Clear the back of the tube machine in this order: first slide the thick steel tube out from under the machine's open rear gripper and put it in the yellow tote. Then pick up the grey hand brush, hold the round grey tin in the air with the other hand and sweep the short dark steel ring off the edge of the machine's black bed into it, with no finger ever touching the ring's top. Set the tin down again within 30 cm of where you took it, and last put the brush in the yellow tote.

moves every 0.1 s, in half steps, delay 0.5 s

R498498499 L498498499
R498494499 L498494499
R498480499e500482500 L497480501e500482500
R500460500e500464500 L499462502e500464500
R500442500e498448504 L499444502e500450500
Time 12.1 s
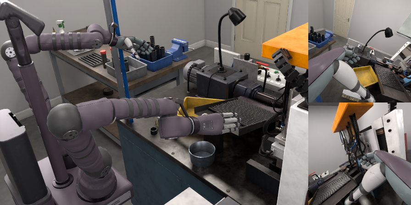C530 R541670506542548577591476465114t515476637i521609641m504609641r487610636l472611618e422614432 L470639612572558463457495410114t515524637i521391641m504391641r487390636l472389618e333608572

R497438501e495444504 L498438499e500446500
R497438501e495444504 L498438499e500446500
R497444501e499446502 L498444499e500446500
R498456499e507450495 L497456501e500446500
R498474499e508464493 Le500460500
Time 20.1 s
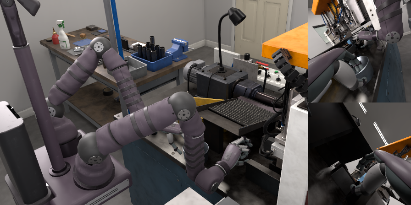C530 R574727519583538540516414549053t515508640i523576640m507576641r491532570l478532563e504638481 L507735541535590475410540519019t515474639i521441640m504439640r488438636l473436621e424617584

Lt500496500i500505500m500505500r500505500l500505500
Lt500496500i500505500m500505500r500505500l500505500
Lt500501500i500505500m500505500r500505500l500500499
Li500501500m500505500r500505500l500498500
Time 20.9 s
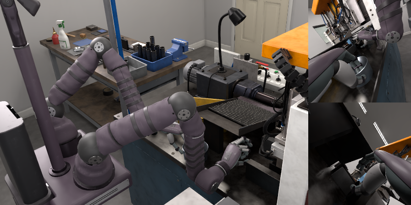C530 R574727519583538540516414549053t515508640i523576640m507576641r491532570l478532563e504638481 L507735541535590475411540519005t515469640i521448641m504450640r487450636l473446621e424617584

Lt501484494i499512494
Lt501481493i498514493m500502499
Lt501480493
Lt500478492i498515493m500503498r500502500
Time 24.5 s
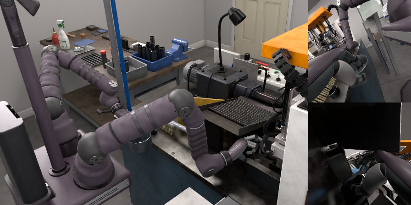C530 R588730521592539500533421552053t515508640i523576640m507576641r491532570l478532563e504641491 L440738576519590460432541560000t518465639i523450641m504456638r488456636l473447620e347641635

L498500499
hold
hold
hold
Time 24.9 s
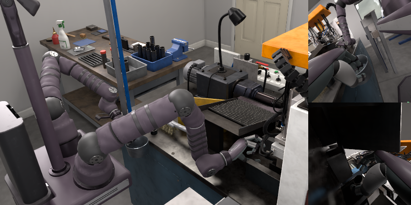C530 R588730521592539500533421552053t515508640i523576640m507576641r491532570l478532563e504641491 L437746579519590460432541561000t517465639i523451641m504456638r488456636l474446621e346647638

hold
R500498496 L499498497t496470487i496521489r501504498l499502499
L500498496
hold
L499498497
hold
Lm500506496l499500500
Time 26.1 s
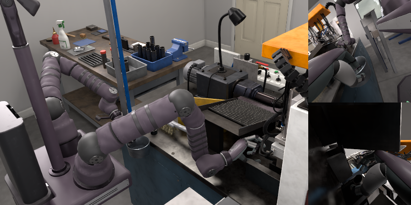C530 R588730521592539500533421552053t515508640i523576640m507576641r491532570l478532563e504641491 L437746578519590460432541561000t515464639i516450641m504456638r488457635l473448620e347647638

R526498487502514496500
R525496484505512498500
R520494479513508498500
R517492477517504498500
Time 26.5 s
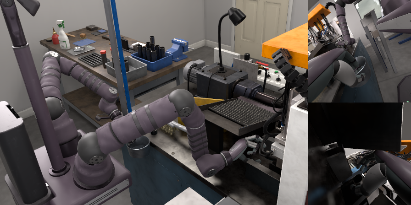C530 R589730521592539499534422552053t515508640i523576640m507576641r491532570l478532563e504641491 L437746578519590460432541561000t515464639i516450641m503456638r488457635l472448620e347647638

R513492480518500496500
R509494484515500497500 Li502522488
R506494489511500497500
hold
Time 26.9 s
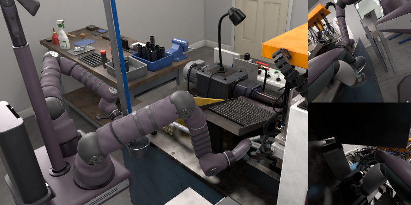C530 R593730518592538493536420548053t515508640i523576640m507576641r491532570l478532563e505643491 L437746578519590460432541561000t515464639i516450641m504456638r487457635l472448620e347647638

Lt495470487i497518491r501503499
hold
Rt500506500i500495500m500495500
hold
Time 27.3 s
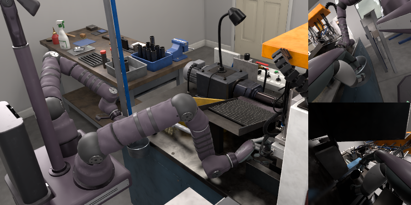C530 R596729515593537496535415539053t515508640i523576640m507576641r491532570l478532563e506645489 L437746578519590460432541561000t516465639i522451640m504456638r487455636l472446620e347647638

Ri500495500m500495500
Rt500501500i500496500m500495500
Ri500496500m500495500
Rt500501500i500496500m500495500
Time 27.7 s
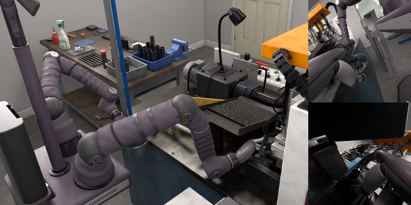C530 R596729515593536496535414538053t515508640i523576640m507576641r491532570l478532563e506646488 L437746578519590460432541561000t516465639i521451640m504457638r488455636l472446620e347647638

Rt500504500i500496500m500495500
Rt500505500i500496500m500499500
Rt500505500i500496500m500501500
Rt500503499i500499500m500497499
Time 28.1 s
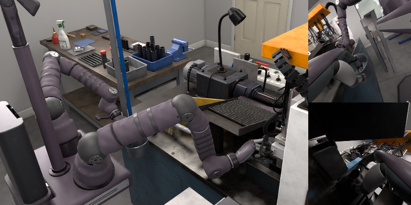C530 R596729515593536496535414538040t515513640i523569640m507568641r491532570l478532563e506646488 L437746578519590460432541561000t516465639i521451640m504457638r488455636l472446620e347647638

Rt500509498i499496498m500493497r500500497l500500497
Rt501515497i499492497m499491497r500500496
Rt501517497m499491497l500500497 Lt494469486m501505497r501504498l501502499
Ri499492498r500500496l500501497
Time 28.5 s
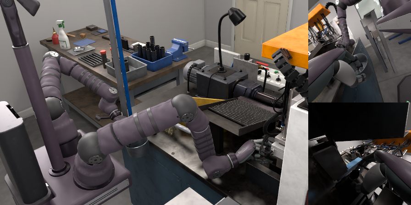C530 R596729515593536496535414538035t515516640i524566641m507566641r491532570l478532563e506646488 L437746578519590460432541561000t516465639i521451640m504457638r488455636l472446620e347647638

Rt502517497l500501497
Ri499491498r500501496l500501497
Rr500501497l500501497
hold
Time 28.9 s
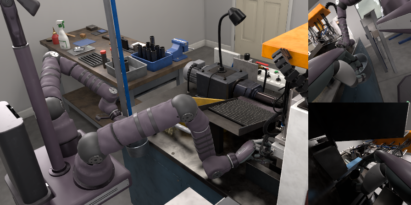C530 R596729515593536496535415538032t515517639i524565640m506565640r491532567l478532560e506646488 L437746578519590460432541561000t516465639i521451640m504457638r488455636l472446620e347647638

Rm500491497r500501497l500501497
R496500503496498503500
R492502507491498504500
R484504516484498505500r500502498l499501498
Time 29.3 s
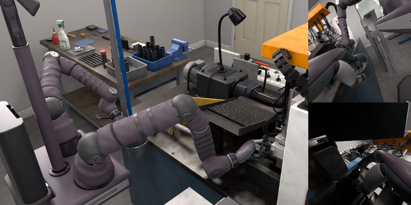C530 R596729515593536496535415538032t515517639i524565641m506565640r491533562l478533556e506646488 L437746578519590460432541561000t516465639i521451640m505456638r488455636l473447620e347647638

R476506523479498505500
R469506524484492505500
R462504520491486504500
R458500511499476502500
R451498505504470500500
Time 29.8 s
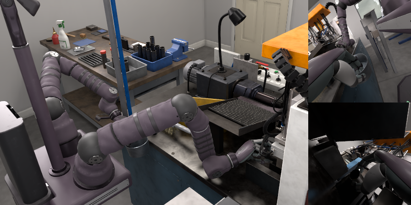C530 R595729516593537496536416541032t515518639i524565641m506565640r491534559l478534553e505644489 L437746578519590460432541561000t516465639i521451640m505456638r488455636l473447620e347647638

R451494498510464499500
R450490491513460501500
R452488483515458501500
R454488479516458504500t499517497m500493498l500501500
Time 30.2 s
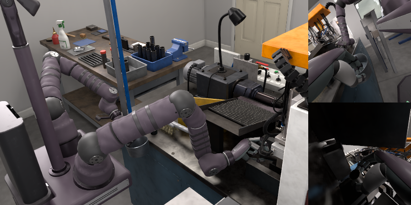C530 R590730520592539497535421550032t515517640i524564641m506565640r491536558l477535552e504642491 L437746578519590460432541561000t516465639i521451640m505456638r488455636l473447620e347647638

R456488476516458504500
R455488473518458505500
R453490470518458505500
R447488471515460506500
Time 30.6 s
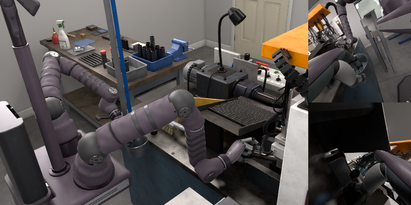C530 R582730520590539518525418552032t517517640i524564641m506564640r491536558l477535552e504640486 L437746578519590460432541561000t516465639i521451640m505456638r488455636l473447620e347647638

R441486479511466508500
R435482490507474513500
R434480500498482520500
R436484508490488526500
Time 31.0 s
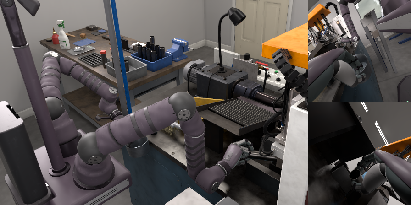C530 R575728518583539540516415550032t516517640i524564641m506564641r491536558l477536552e504639481 L437746578519590460432541561000t516465639i521451640m505456638r488455636l473447620e347647638

R440488513481492531500
R443496512476494532500i498490496m500496498
R449504511471494532500
R452512508469492531500
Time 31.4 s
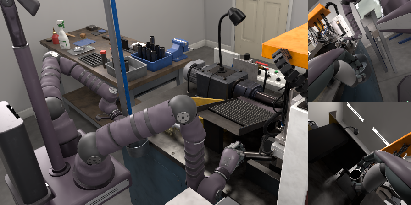C530 R564726516570540560511412546031t515517640i524565641m506562640r491536558l477536552e503636475 L438746578519590460432541561000t516465639i521451640m505456638r488455636l473447620e347647638

R456520506468490526500t504517496i498491497
R459524505468488521500
R460528506466490511500
R462528507465490501500
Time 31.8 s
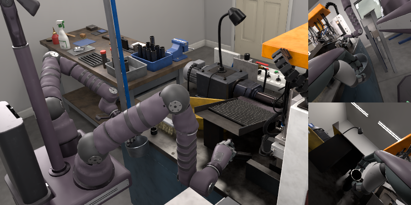C530 R553725518558557557523420556030t514518640i524564640m506562640r491536558l477536552e496624476 L437746578519590460432541561000t516465639i521451640m505456638r488455636l473447620e347647638

R459530507466492491500 Lt493469486i498517492m500504498l499501500
R459532507466492483500
R459534507466492479500
R462534507467492477500t504516497i499489497m500492498 Lt493469486i497516492l500503499
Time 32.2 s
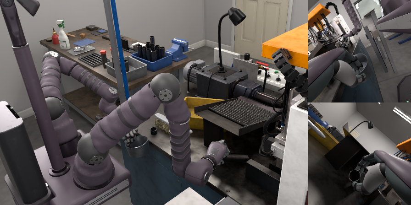C530 R545730519546575548530436571030t514519639i523564640m507564640r491536558l477536552e490616477 L437746578519590460432541561000t516465639i521451640m505456638r488455636l473447620e347647638

R468530505473494478500t500505500i500496501m500494499
R470532500478496486500t499499501i500495500m500496500l500499501
R481528497483498493500t499492502i501496499m500504501r500499503l501498503
R487524495489498499500t500481503i501503499m500517504r500497507l501498505
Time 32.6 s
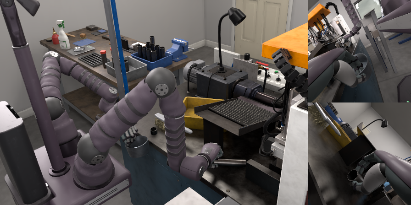C530 R539736519548580535523450584018t516527638i523559638m506560639r491536558l477536552e488614481 L437746578519590460432541561000t516466640i523451641m505456639r488455636l472446620e347647638

R491522495t500475502i501509499m500521504r500498508l501497508
R493520496t500480501i501507499m501520504r500499507l501497507 Li496516492l502503499
Ri500502498m501518504r500499506l500499505
Rm502515505l500500503
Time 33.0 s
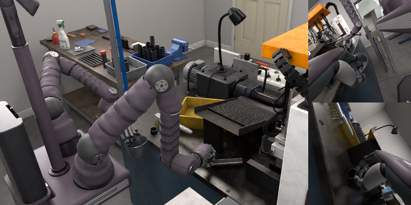C530 R536738520557578527515458590011t515534637i523567642m506553637r491536558l477536552e488614485 L437746578519590460432541561000t516466640i523451641m505456639r488455636l472446620e347647638

Ri499496499m502510504r500499502 Li498518491l500502499
Ri499494500m501503502
Ri500498501m500495500
Rt501497501i500498501m499493499 Li497516492l500501499
